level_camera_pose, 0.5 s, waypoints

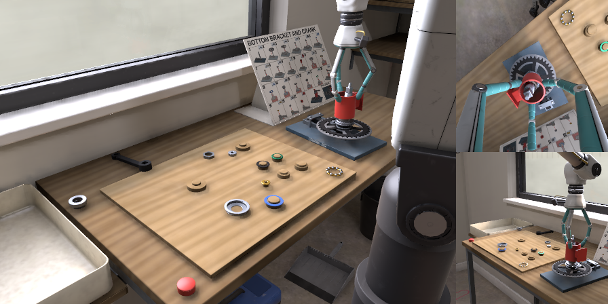R 348 385 1104, 7 100 -2, -94 7 34, 53, tips 0 -32 199, 28 16 199, -30 17 199. Base. Camera 532, 0 46 89, 100 0 0
R587596526507600498406507534053t500500500i500500500m500500500 B500500500

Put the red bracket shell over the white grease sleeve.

R587598526508600499406508533038t500516496i481486494m521488494
